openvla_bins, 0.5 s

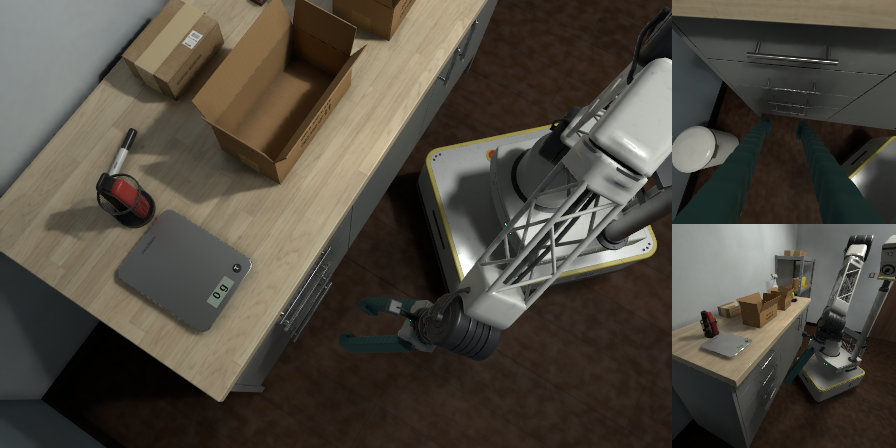R 56 230 1272, -37 16 92, 50 -80 34, 66. Camera 1377, 0 -30 -96

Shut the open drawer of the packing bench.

done
